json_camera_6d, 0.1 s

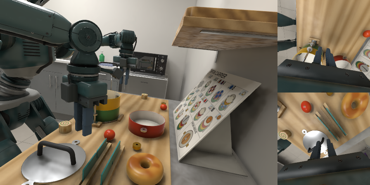R -134 85 372, -11 96 26, 78 24 -58, 20. L -74 -52 754, -11 96 24, 98 15 -14, 14. Base. Camera 1127, 11 -96 -26
{"right": {"position": [-0.134, 0.085, 0.372], "rotation": [0.623, -0.142, 0.770, 0.775, 0.245, -0.582], "gripper": 0.020}, "left": {"position": [-0.074, -0.052, 0.754], "rotation": [0.172, -0.221, 0.960, 0.979, 0.146, -0.142], "gripper": 0.014}, "base": [0.000, 0.000, 0.000]}

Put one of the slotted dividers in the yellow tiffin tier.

{"right": {"position": [-0.123, 0.094, 0.375], "rotation": [0.494, -0.179, 0.851, 0.864, 0.212, -0.457], "gripper": 0.020}, "left": {"position": [-0.073, -0.068, 0.811], "rotation": [0.173, -0.229, 0.958, 0.979, 0.144, -0.143], "gripper": 0.014}, "base": [0.000, 0.000, 0.000]}
